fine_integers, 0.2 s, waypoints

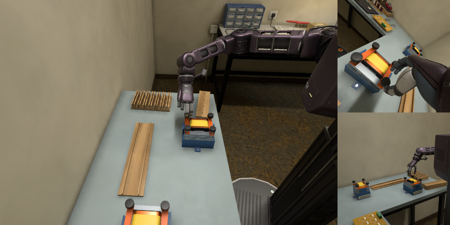R 513 49 138, 0 0 -100, -33 94 1, 40, tips 13 13 104, 20 65 105, 5 66 105, -8 34 56, -18 33 50. Base. Camera 382 652 662, 25 -71 -66, -94 -34 1
51349,4876,13843,5327,-30937,-82,3988,1274,1287,10424,2020,6502,10498,529,6569,10524,-827,3379,5561,-1834,3334,5011,0,0,0

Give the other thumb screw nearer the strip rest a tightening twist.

51438,4442,11993,5997,-30822,90,3999,1289,1284,10421,2019,6516,10498,527,6577,10522,-831,3379,5567,-1821,3335,5021,5,-7,-3
